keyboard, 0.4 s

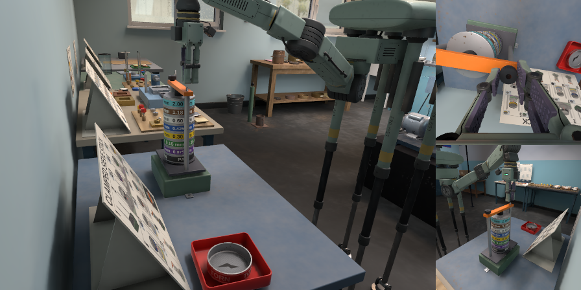R -82 140 898, 0 100 1, 52 0 -85, 26. Base. Camera 525, 2 37 93, 100 -5 0

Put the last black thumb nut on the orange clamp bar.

> a1 s7 q1 x2
